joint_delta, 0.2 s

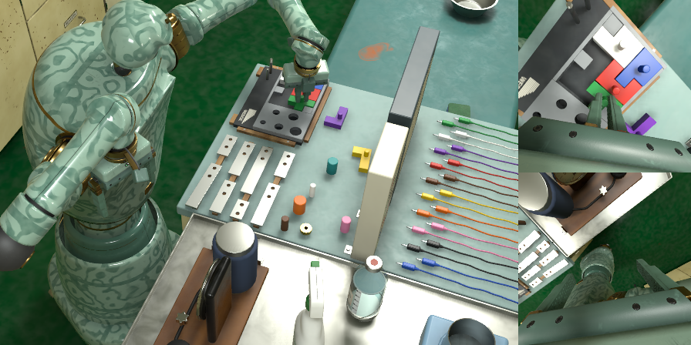R joints 168 67 -97 122 -110 162 -163, 296 -299 267, 0 0 -100, -37 -93 0, 110. L joints 124 61 -102 115 -125 124 -51, 464 322 44, -8 15 -99, 86 51 0, 11. Torso joints 195. Base. Camera 829 -1051 1359, -22 62 -75, 93 35 2

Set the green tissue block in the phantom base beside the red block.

L500501499500500500499510 B500500500
